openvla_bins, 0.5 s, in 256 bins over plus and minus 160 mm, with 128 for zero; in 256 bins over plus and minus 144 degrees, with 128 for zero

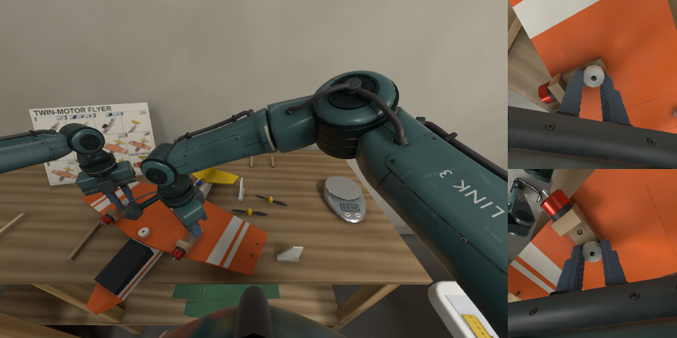R -154 153 446, 3 78 63, -71 -43 56, 22. L -381 98 516, 1 79 61, 87 -31 38, 22. Base. Head 0 38. Camera 494, 0 -79 -62

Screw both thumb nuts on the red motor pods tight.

128 128 128 128 128 128 29 127 128 128 128 143 140 29 128 128 128 128 128
